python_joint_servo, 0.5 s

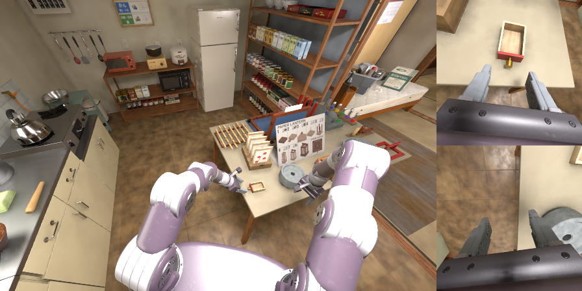R joints 20 60 -7 100 0 26 31, 479 -341 909, 1 -1 -100, 77 64 0, 65. L joints -11 61 54 36 92 36 43, 542 -43 810, 27 -66 -70, -92 -39 1, 60. Torso joints 790. Base. Camera 24 14 1668, 69 13 -71, 18 -98 0
right.servo_j([0.348, 1.055, -0.126, 1.741, -0.004, 0.457, 0.533])
right.gripper.move(0.065)
left.servo_j([-0.200, 1.072, 0.943, 0.630, 1.600, 0.631, 0.742])
left.gripper.move(0.060)
torso.move(0.790)
base.move(0.000, 0.000, 0.000)

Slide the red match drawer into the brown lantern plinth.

right.servo_j([0.348, 1.055, -0.126, 1.741, -0.003, 0.458, 0.533])
left.servo_j([-0.255, 1.283, 0.795, 0.522, 1.597, 0.598, 0.807])
